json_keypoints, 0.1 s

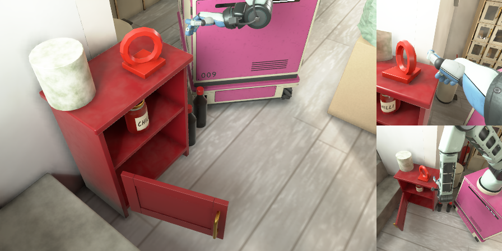R 634 -287 610, 12 -63 -76, -71 -59 37, 0, tips 69 64 65, 18 60 106, 3 60 106, -11 61 102, -23 62 92. Camera 1551 -399 1193, -67 6 -74, 11 99 -2
{"arm": {"points": [619.0, -210.5, 701.5, 641.0, -280.7, 606.2, 626.7, -292.5, 613.6], "thumb": [68.6, 64.1, 64.6], "index": [17.6, 59.8, 105.6], "middle": [3.4, 59.7, 105.7], "ring": [-10.9, 60.6, 101.8], "little": [-23.4, 62.1, 91.9]}}

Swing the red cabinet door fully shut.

{"arm": {"points": [659.0, -200.0, 695.7, 690.8, -268.6, 602.1, 678.0, -282.0, 609.6], "thumb": [68.5, 64.2, 64.6], "index": [17.6, 59.6, 105.6], "middle": [3.3, 59.5, 105.9], "ring": [-10.3, 61.1, 102.4], "little": [-23.4, 62.9, 91.6]}}
